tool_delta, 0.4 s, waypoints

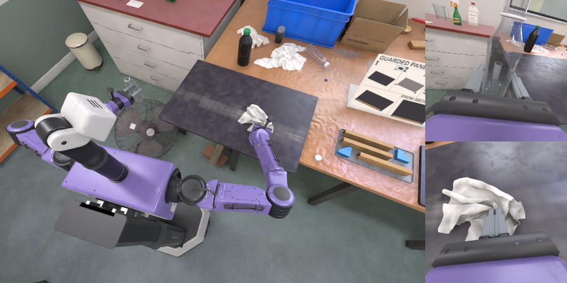R 249 968 568, 30 66 69, 92 1 -40, 3. L -469 860 769, 55 14 82, 83 0 -55, 50. Base. Camera 1823, -3 90 44, 100 4 0

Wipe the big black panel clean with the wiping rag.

R493654498473502522497 L500501502500500500494 B500500500
